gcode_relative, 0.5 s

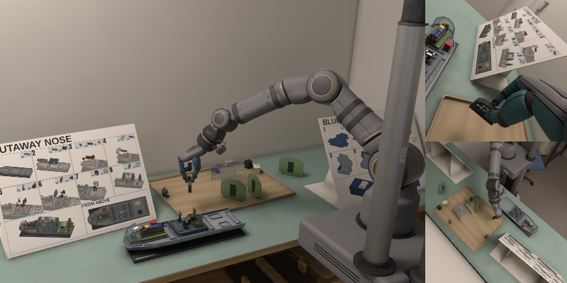R 522 344 112, 0 0 -100, 46 89 0, 0, tips 13 30 104, 14 45 105, 6 37 53. Base. Camera -670 864 710, 84 -42 -34, -44 -90 2

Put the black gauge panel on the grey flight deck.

G91 G1 X-101.1 Y70.6 Z8.3 A0.3 B-0.1 C19.2 S0.0
